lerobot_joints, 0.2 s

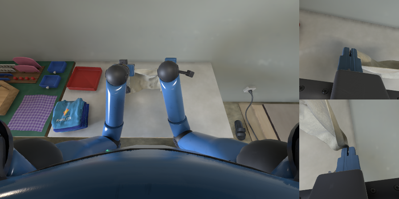R joints -26 16 129 -31 -104 -77, 548 -113 319, 71 -21 -68, 69 -1 72, 2. L joints -18 10 135 -13 -96 10, 550 119 317, 77 -1 -64, -1 -100 0, 2. Torso joints 686. Base. Camera 94 0 813, 47 0 -88, 1 -100 0
{"right_j1.pos": -25.8, "right_j2.pos": 15.5, "right_j3.pos": 129.4, "right_j4.pos": -31.0, "right_j5.pos": -104.0, "right_j6.pos": -77.5, "right_grip.pos": 2, "left_j1.pos": -17.7, "left_j2.pos": 10.5, "left_j3.pos": 134.8, "left_j4.pos": -13.2, "left_j5.pos": -96.2, "left_j6.pos": 9.8, "left_grip.pos": 3, "t1.pos": 686.4, "forward.pos": 0.0, "left.pos": 0.0, "turn_left.pos": 0.0}

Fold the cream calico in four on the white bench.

{"right_j1.pos": -25.9, "right_j2.pos": 15.5, "right_j3.pos": 129.5, "right_j4.pos": -31.1, "right_j5.pos": -104.0, "right_j6.pos": -77.4, "right_grip.pos": 4, "left_j1.pos": -17.7, "left_j2.pos": 10.5, "left_j3.pos": 134.9, "left_j4.pos": -13.2, "left_j5.pos": -96.2, "left_j6.pos": 9.8, "left_grip.pos": 4, "t1.pos": 686.4, "forward.pos": 0.0, "left.pos": 0.1, "turn_left.pos": 0.0}
